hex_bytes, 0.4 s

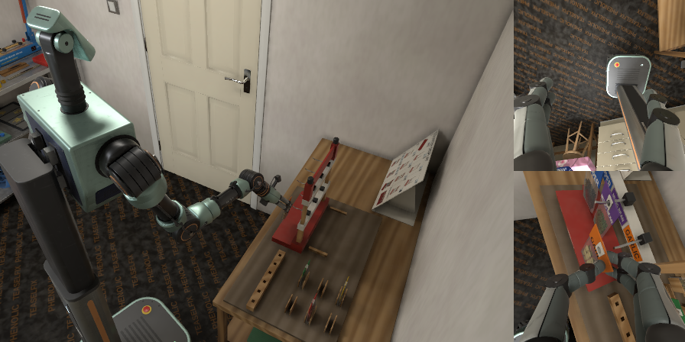R 166 1156 1100, 59 78 21, 67 -32 -67, 0, tips 0 0 139, 12 14 146, -12 15 146. L -491 1144 1200, -3 100 3, 67 4 -74, 126, tips 0 75 145, 12 -74 147, -12 -74 147. Base. Camera 1329, 3 66 75, 100 -5 0

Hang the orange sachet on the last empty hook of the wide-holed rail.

7FA83281D800800800FFF8008008008008008008008008007FC8037FE800800800000800800800800800800800800800800800800
